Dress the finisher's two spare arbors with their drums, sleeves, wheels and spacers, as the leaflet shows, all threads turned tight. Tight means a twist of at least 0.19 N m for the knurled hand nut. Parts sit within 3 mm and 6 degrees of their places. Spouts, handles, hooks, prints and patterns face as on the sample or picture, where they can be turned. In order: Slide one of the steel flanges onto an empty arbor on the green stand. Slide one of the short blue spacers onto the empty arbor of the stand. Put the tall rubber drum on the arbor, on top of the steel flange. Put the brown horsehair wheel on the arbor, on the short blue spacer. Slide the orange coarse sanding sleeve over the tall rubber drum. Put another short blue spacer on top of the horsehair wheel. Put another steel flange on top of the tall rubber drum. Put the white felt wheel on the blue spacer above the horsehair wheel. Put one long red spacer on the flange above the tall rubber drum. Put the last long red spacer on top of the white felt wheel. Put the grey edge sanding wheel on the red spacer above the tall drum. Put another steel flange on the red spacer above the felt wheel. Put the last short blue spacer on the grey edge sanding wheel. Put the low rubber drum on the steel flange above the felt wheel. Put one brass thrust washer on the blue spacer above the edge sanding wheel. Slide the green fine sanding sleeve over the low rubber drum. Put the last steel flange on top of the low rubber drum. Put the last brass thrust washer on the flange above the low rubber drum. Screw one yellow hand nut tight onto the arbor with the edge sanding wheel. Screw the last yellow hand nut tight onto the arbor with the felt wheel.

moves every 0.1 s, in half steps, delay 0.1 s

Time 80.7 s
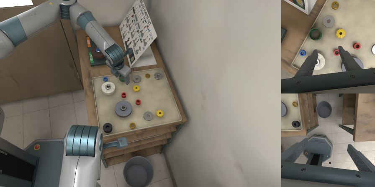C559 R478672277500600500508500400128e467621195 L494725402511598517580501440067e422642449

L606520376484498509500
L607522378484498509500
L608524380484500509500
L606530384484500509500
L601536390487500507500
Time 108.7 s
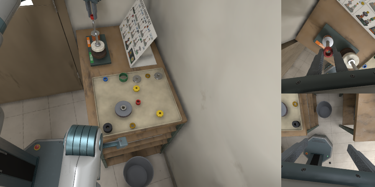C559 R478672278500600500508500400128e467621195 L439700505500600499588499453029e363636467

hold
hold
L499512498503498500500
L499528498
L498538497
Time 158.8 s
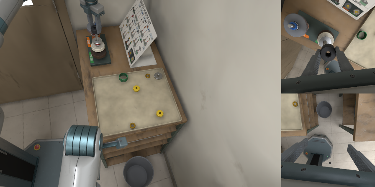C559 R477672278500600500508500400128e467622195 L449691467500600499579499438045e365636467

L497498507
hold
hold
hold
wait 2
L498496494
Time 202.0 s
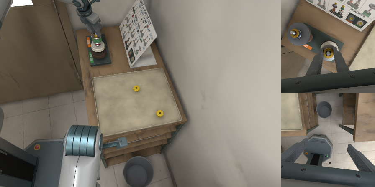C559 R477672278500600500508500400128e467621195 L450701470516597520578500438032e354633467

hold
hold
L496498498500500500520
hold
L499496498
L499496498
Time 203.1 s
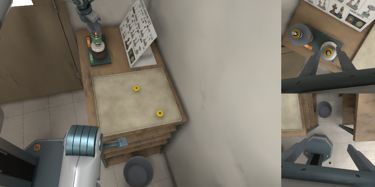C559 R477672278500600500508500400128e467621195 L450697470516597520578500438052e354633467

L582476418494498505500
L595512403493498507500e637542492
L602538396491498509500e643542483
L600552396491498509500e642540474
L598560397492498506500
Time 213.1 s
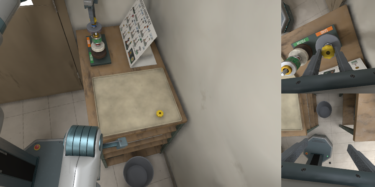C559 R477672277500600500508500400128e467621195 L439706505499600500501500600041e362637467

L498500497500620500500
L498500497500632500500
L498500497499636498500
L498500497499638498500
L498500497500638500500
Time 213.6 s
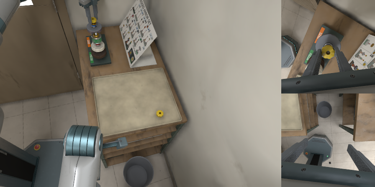C559 R477672277500600500508500400128e467621195 L439706505500600500569500572041e362637467

L498500497500638500500
L498500497500638500500
L498500497500638500500
L498500497500636500500
L498500497500636500500
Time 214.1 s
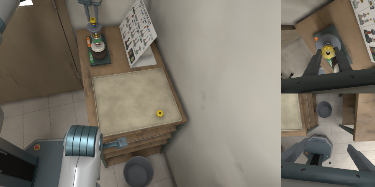C559 R477672277500600500508500400128e467621195 L439706505500600501598500482041e362637467

L498500497500638500500
L498500497500638500500
L498500497500638500500
L498500497500638500500
L498500497500638500500
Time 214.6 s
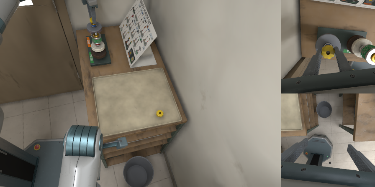C559 R477672277500600500508500400128e467621195 L439706505501600500540500408041e361637467

L498500497500636500500
L498500497500636500500
L498500497500638500500
L498500497501638502500
L498500497501638502500
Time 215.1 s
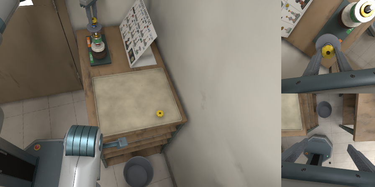C559 R477672277500600500508500400128e467621195 L439706505501600500446500416041e362637467

L498500497500638500500
L498500497500638500500
L498500497500636500500
L498500497500636500500
L498500497500636500500
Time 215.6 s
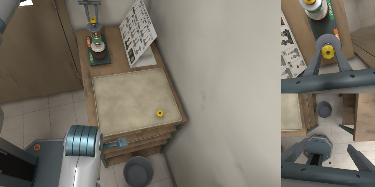C559 R477672277500600500508500400128e467621195 L439706505500600499400500498041e362637467

L498500497500630500500
L498500497500594500500
L498500497500552500500
hold
hold
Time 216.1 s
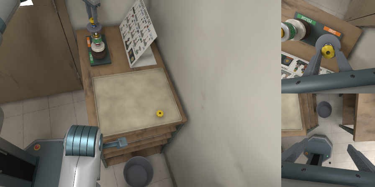C559 R477672277500600500508500400128e467621195 L439706505500600500428500569041e362637467

hold
hold
L498500497500494500510
L498500497500482500500
L498500497500446500500
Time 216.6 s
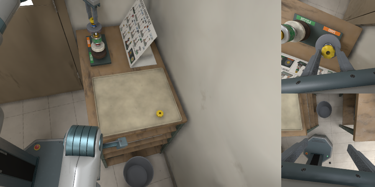C559 R477672277500600500508500400128e467621195 L439706505500600500428500570051e362637467

L498496497500410500500
L498496497500382500500
L498496497500370500500
L498498497500368500500
L499498498501366502500
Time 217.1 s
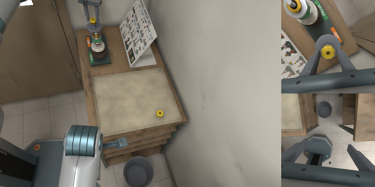C559 R477672277500600500508500400128e467621195 L439706504500600499400500507051e362637467

L499498498501366502500
L499496498500366500500
L498496497502366499500
L498496497502366499500
L498496497500366500500
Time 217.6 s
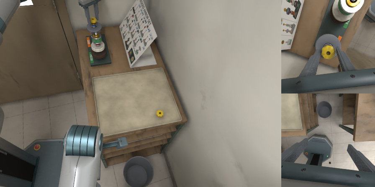C559 R478672278500600500508500400128e467621195 L439706505500600500438500422051e362637467

L498498497500366500500
L498498497500366500500
L498498497500366500500
L497496500500366500500
L498496497500366500500
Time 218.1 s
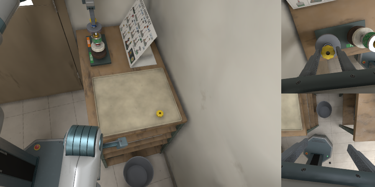C559 R478672278500600500508500400128e467621195 L439706504500600500530500405051e362637467

L498498497500366500500
L498498497500366500500
L499498498500366500500
L499496498500366500500
L498496497500368500500
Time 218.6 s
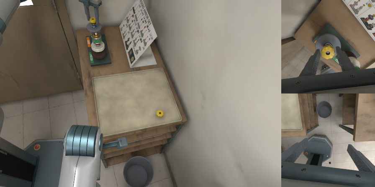C559 R477672277500600500508500400128e467621195 L439706505500600500596500471051e362637467

L496496498502368499500
L496498498502366499500
L496496498502366499500
L498498497500366500500
L499496498500366500500
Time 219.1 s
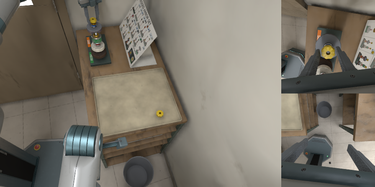C559 R477672277500600500508500400128e467621195 L439706505500600501578500562051e362637467

L499498498500366500500
L499498498502374499500
L498498497502410499500
L498496497502450499500
hold
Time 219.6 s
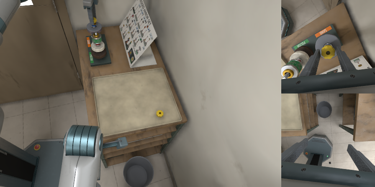C559 R477672278500600500508500400128e467621195 L439707505499600500506500600051e362638467

hold
hold
hold
L498498497500508500479
L496498498500520500500
L498498497500556500500
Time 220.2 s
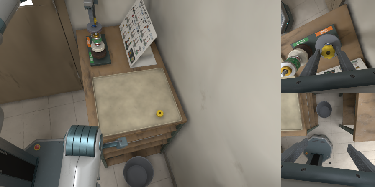C559 R477672278500600500508500400128e467621195 L439706505500600501502499600042e362637467

L498498497500592500500
L498498497500618500500
L498498497500628500500
L498498497500632500500
L498498497498634501500
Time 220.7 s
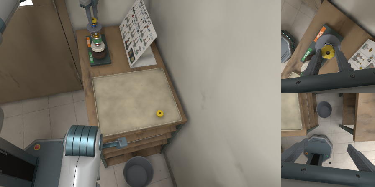C559 R477672277500600500508500400128e467621195 L439706505500600501560499580041e362637467

L498498497498634501500
L498498497500634500500
L498498497500634500500
L499498498500636500500
L499498498500636500500
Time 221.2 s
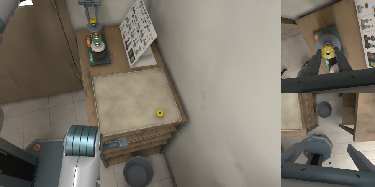C559 R477672278500600500508500400128e467621195 L439707504500600500600500496041e361637467

L499498498500634500500
L499498498500634500500
L499498498500634500500
L499498498500634500500
L499498498501634502500
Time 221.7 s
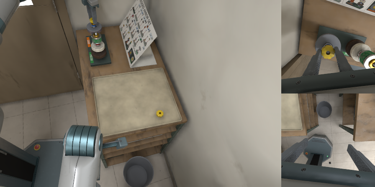C559 R477672277500600500508500400128e467621195 L439707505501600500553499415041e362637467

L499498498500634500500
L498498497500634500500
L498498497502634499500
L499498496502636499500
L499498496500636500500
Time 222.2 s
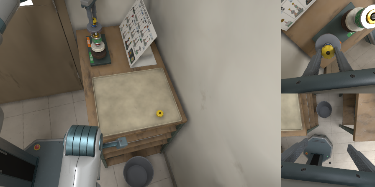C559 R477672278500600500508500400128e467621195 L439707505500600499460499408041e362637467

L499498496500634500500
L499498496502634499500
L499498496502634499500
L499498496500634500500
L498498497500634500500
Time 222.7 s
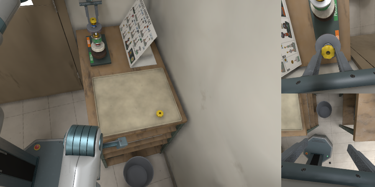C559 R477672278500600500508500400128e467621195 L439707505499600500402499481041e362638467

L498496497499634498500
L498496497499628498500
L498496497499592498500
L498496497499550498500
hold
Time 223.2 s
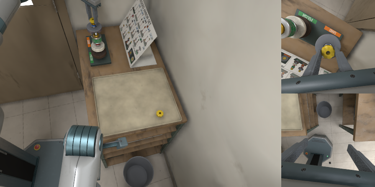C559 R478672277500600500508500400128e467621194 L439707505499600500425499566041e362638467

hold
hold
hold
L498496497500494500510
L498496497500482500500
L498496497499444498500
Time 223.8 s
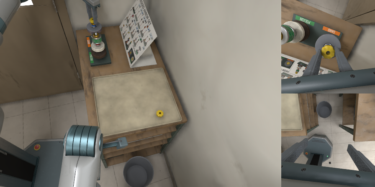C559 R477672277500600500508500400128e467621194 L439707505499600500430499571050e362638467

L498498497499404498500
L498498497500376500500
L498498497500364500500
L498498497500360500500
L498498497500360500500
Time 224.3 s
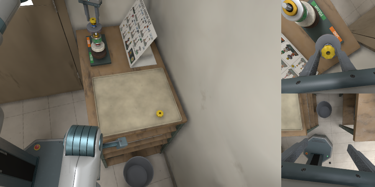C559 R477672278500600500508500400128e467621195 L439707505500600499401500515051e362638467

L498496497500360500500
L498496497500360500500
L496496498500360500500
L496498498500360500500
L498498497500360500500
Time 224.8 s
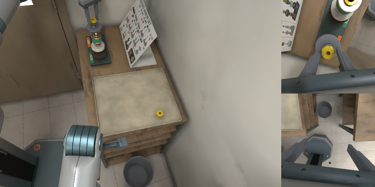C559 R477672278500600500508500400128e467621195 L439707504500600499435500424051e362637467

L498498497500360500500
L498496497500360500500
L499496498500360500500
L499496498500360500500
L498498497500358500500
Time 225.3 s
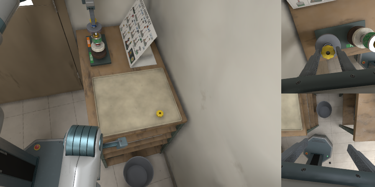C559 R477672278500600500508500400128e467621195 L439707505500600500531500405051e362637467

L498498497500358500500
L498498497500360500500
L498496497500360500500
L496498498500360500500
L496498498500360500500
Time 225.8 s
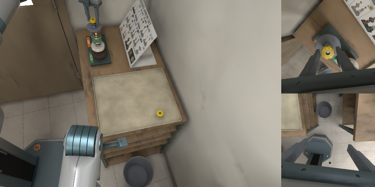C559 R477672277500600500508500400128e467621195 L439707504500600500597500476051e362637467

L496498498500360500500
L498496497500360500500
L498496497500360500500
L499496498502360499500
L499498498502366499500
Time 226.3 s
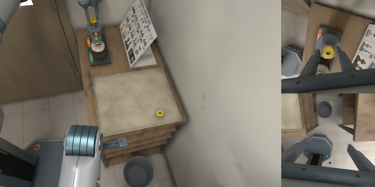C559 R477672278500600500508500400128e467621195 L439707504500600500572500570051e362638467

L496498498502404499500
L496496498500448500500
hold
hold
hold
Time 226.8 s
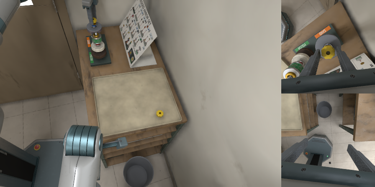C559 R477672277500600500508500400128e467621195 L439707505500600500517500599051e362638467

L498498497
L498498497500504500480
L498498497500510500500
L498498497500536500500
L498498497500576500500
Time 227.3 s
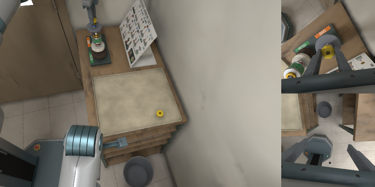C559 R477672278500600500508500400128e467621195 L439707505499600500520500598040e362638467

L498498497500612500500
L498498497500632500500
L498498497500638500500
L498498497500640500500
L498498497500640500500
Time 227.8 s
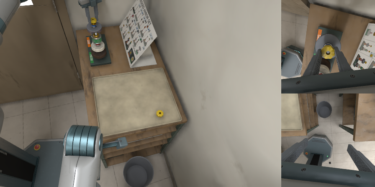C559 R477672277500600500508500400128e467621195 L439707505500600500585500552040e362638467

L498498497500640500500
L498498497500640500500
L498498497500640500500
L498498497500642500500
L498498497500642500500
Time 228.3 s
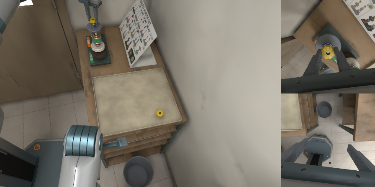C559 R477672278500600500508500400128e467621195 L439707505500600500589500455040e362637467

L498498497500642500500
L498498497500640500500
L498498497500640500500
L498498497500640500500
L498498497500640500500
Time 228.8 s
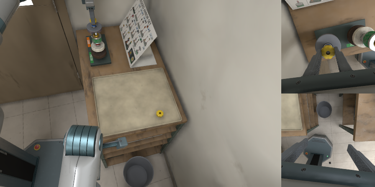C559 R477672278500600500508500400128e467621195 L439707505500600500509500400040e362637467

L498498497500642500500
L498498497500642500500
L498498497500642500500
L498498497500640500500
L498498497500640500500
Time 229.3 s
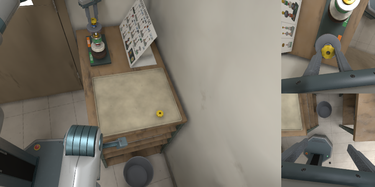C559 R477672278500600500508500400128e467621195 L439707505500600500419500441040e362638467

L498498497500640500500
L498498497500640500500
L498498497500640500500
L498498497500642500500
L498498497500618500500
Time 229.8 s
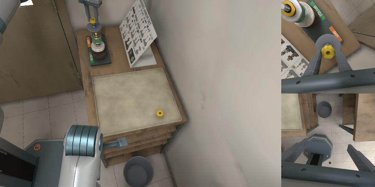C559 R477672278500600500508500400128e467621195 L439707505500600500407500537040e362638467

L498498497500574500500
hold
hold
hold
hold
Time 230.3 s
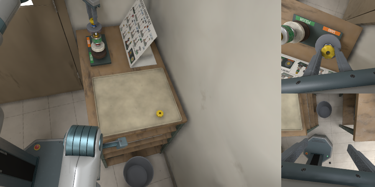C559 R477672277500600500508500400128e467621195 L439707505500600500431500572040e362638467

L498498497500494500511
L498498497500480500500
L498496497500446500500
L496496498500408500500
L496496498500382500500
L496496498500370500500
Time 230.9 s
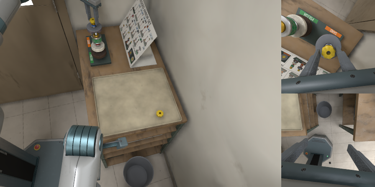C559 R478672277500600500508500400128e467621195 L439707504500600499415500552051e362638467

L498496497501368502500
L498498497501366502500
L498498497500366500500
L498498497502366499500
L498496497502366499500
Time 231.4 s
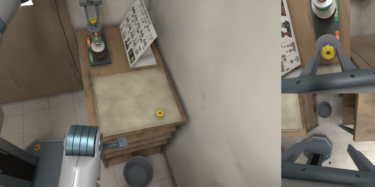C559 R477672277500600500508500400128e467621195 L439707504500600499408499461051e362638467

L498496497500366500500
L496496498500366500500
L496498498500368500500
L496498498500368500500
L498496497500366500500
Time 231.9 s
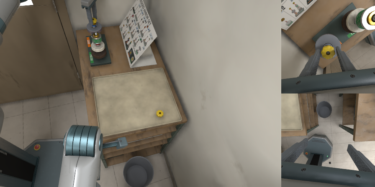C559 R477672277500600500508500400128e467621195 L439707505500600500480500402051e362638467

L498496497500366500500
L498498497500366500500
L498498497500366500500
L498498497500366500500
L498496497500366500500
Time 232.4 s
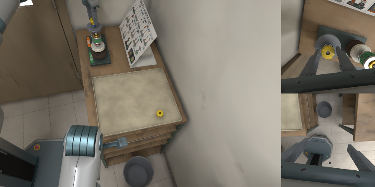C559 R477672277500600500508500400128e467621195 L439707505500600500570500428051e362638467

L496496498500366500500
L496496498500366500500
L496498498500366500500
L498498497500366500500
L498498497502366499500
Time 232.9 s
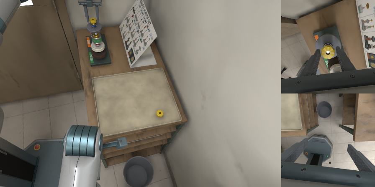C559 R477672277500600500508500400128e467621195 L439707505500600500599500517051e362638467

L498498497502366499500
L496496498502374499500
L496496498500410500500
hold
L498498497500482500500
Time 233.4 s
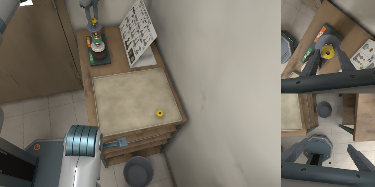C559 R477672277500600500508500400128e467621195 L439707505500600500548500588051e362638467

hold
hold
hold
L498496497500508500480
L498496497500520500500
